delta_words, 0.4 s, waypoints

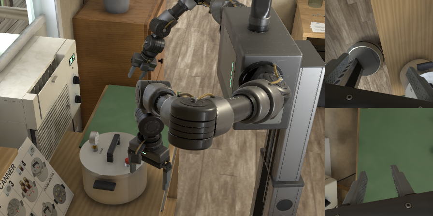R -103 1163 1962, -42 90 14, 90 39 20, 46. L -19 964 1053, 0 100 0, -80 0 59, 110. Base. Camera 1334, 1 56 83, 100 -2 0

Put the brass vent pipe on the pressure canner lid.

R right 69 down 31 away 78 tipaway 2 ccw 21 tipright 17 L down 1 cw 1 B500500500
